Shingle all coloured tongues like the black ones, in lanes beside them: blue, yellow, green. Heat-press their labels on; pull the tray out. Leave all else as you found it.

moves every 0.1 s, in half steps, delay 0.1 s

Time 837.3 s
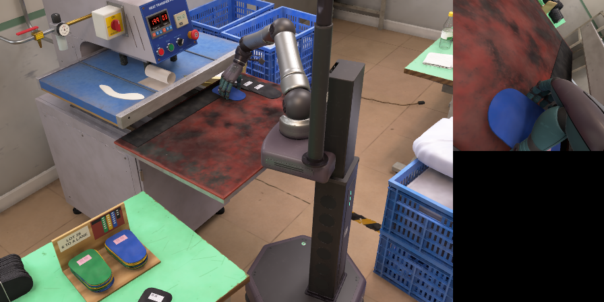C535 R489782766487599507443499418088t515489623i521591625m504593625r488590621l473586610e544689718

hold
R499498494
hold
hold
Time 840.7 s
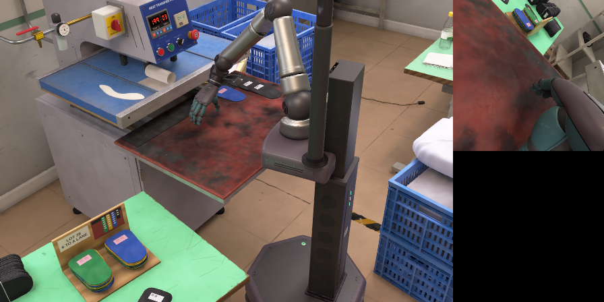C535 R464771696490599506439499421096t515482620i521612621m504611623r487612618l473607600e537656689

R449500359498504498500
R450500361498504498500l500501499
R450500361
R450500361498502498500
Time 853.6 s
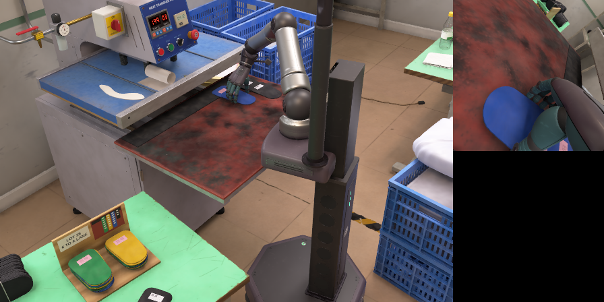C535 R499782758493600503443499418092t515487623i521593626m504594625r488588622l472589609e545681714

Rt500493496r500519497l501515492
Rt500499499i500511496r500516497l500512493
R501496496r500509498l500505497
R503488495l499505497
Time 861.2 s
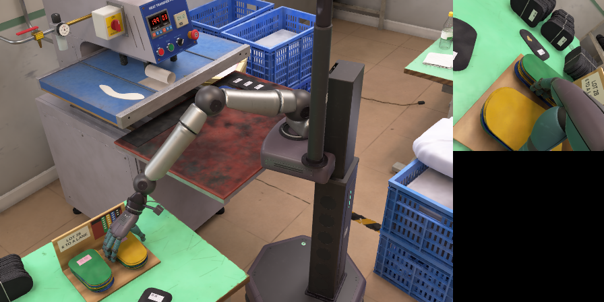C535 R402808548498600497431496427096t515482620i521611621m504612622r487613619l472610598e477699606

hold
Rt500511503i500489503m500489502r500489502l500491506
Rt500509501i500490501m500487501r500487500
Ri500489500m500488500r500488500l500497502
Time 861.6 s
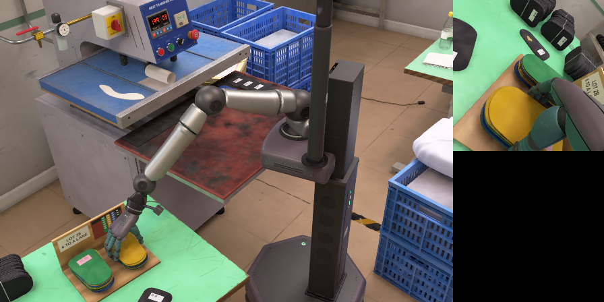C535 R402808548498600497431497427091t516494624i521599626m504599625r488599622l472600605e477700606

Rt499492498i500501500m500501500r500497500l501495502
Rt499498500i500502501m500503500
Ri500502500
Rt500507503i500493500m500494500r500499500l500494502
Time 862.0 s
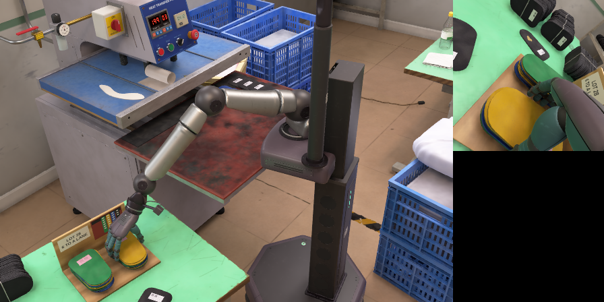C535 R402808548498600497431496427094t515489623i521598626m504597626r487593622l473595607e477700606

Rr500500499
R502496502t500508501i500498500m500491500r500490500l500490502
Rt500504501i500502500m500501500r500498500l500501500
Rt500506502i500501500l500504499
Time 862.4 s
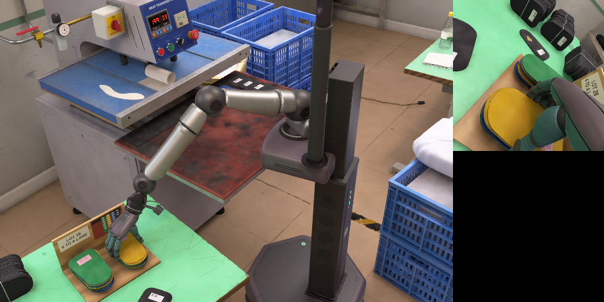C535 R402808548498600497431497427088t515490623i521594626m504593626r487590621l473586609e477699606

hold
Rt499505501m500499499
Rt499504501i499498500m500498500
hold
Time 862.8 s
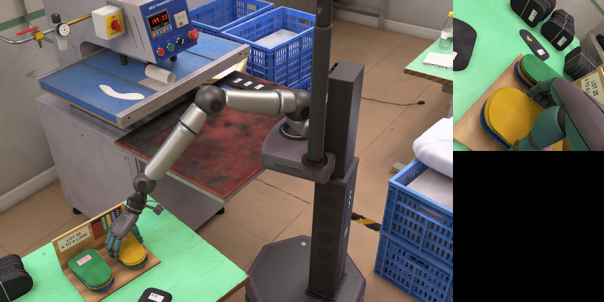C535 R402808548498600497431497427089t515492624i521596626m504595625r487592621l472592608e477699606

R502494500
R504488499i500499500
R504480499
R506472499
R506470499
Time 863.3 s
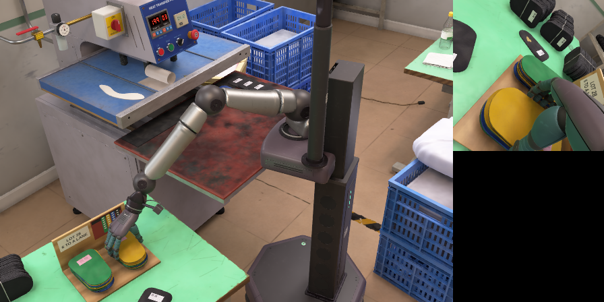C535 R402806547498600497431496427089t515492624i521595625m504595626r487592621l472592608e478698606

R505470497
R505478497
hold
R504494499
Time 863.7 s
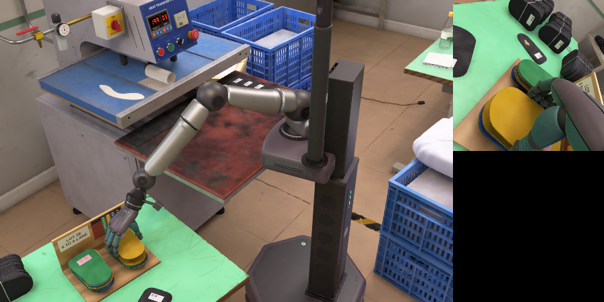C535 R402802547498600497431496427089t515492624i521596625m504595626r487591622l472592608e479695606

hold
hold
R502488502
R502476502
R502452502
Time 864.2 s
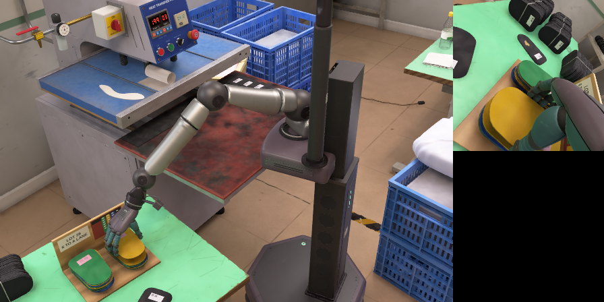C535 R402801547498600497431497427089t515492624i521596625m504595626r487591622l472592608e480695606

R502426502
R504394501
R505370507
R513368532t499503501i501498501
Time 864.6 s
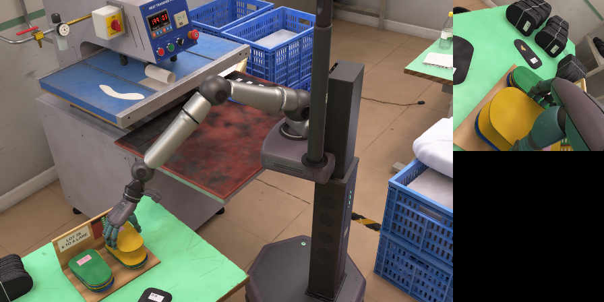C535 R402792547498600497431496427089t515492624i521596625m504595626r487591622l472592608e483688606

R523382563502498502500
R534418597e538414566
R545452622502496502500e529424586
R550480637502496502500e522436600
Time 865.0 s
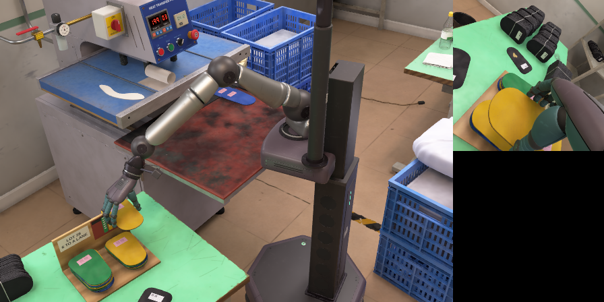C535 R405773554497600498432496427089t514492624i522595626m504595626r487591622l472592608e490674611

R551492643502496502500
R553496644502496502500
R553498644502496502500
R553498644504494501500
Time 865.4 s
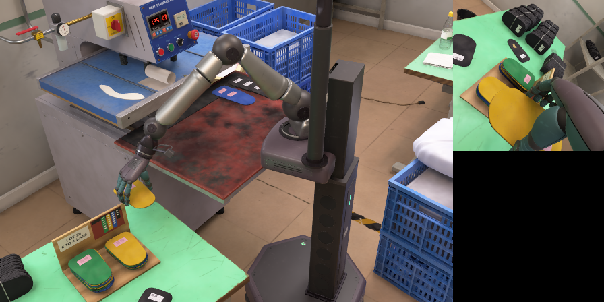C535 R413770577496600499433496426089t514492624i522595626m504595626r487591622l472592608e493664629

R553498644
R553498644502496502500
R553500644502496502500e542480600
R553498644503496504500t501504501i499498500m500498500e547482593
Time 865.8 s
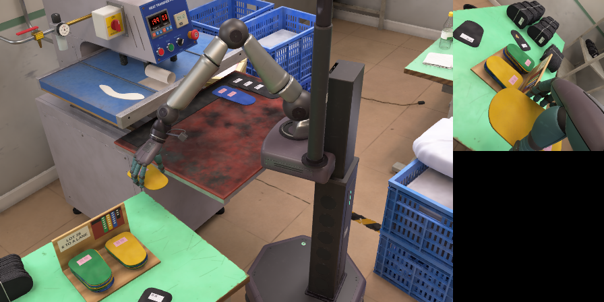C535 R421770600495600501435497424089t514492624i522595626m504595626r487591622l472592608e499659648

R553500642503496504500
R551498643503496504500
R551500645502496502500
R551498645504496501500
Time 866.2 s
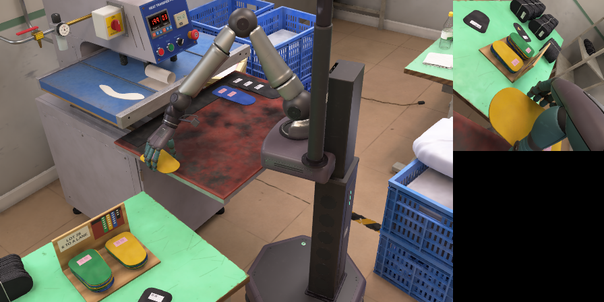C535 R429770623492600502437497423088t515492624i521595626m504595626r487591622l472592608e507656663

R553498644504496501500
R553498644502496502500e551494549
R553500644502496502500
R551500645502496502500
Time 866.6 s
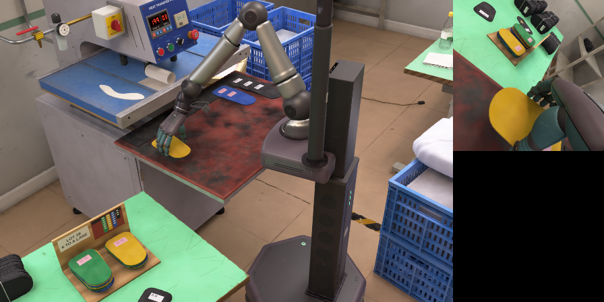C535 R437770646491600503439497421088t515492624i521595626m504595626r487591622l472592608e516655673

R551500645502496502500
R551498645502496502500
R553498644502496502500
R553500644504496501500
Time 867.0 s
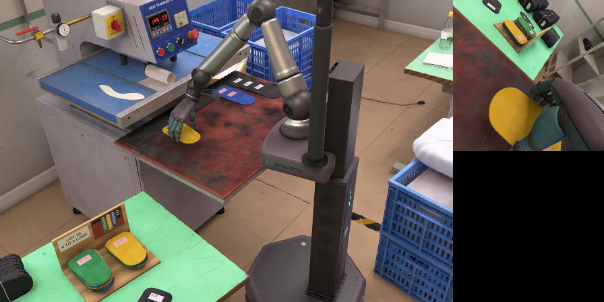C535 R445770669490599504441497420088t515492624i521595626m504595626r487591622l472592608e523655680

R553500644505496503500
R551500643e524518540
R551500643503496504500e521522543
R551500643502496502500
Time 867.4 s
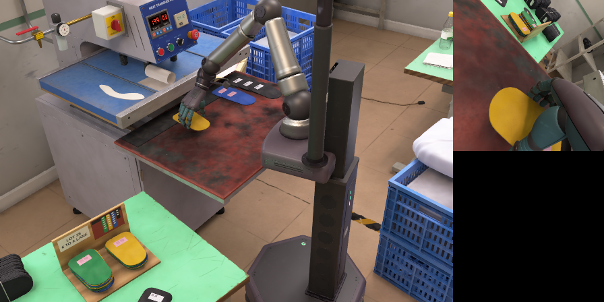C535 R453770693488599506442498418088t515492624i521595626m504595626r487591622l472592608e529657687

R553498642502496502500
R553500644502496502500
R551502643
R549512641502498502500
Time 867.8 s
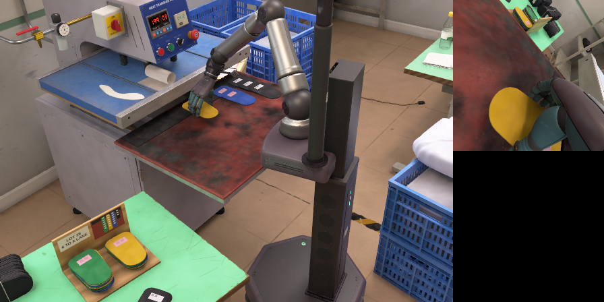C535 R461770716487599506444498417088t515492624i521595626m504595626r487591622l472592608e532662695

R543524634
R531544606
R516558572
R505554538
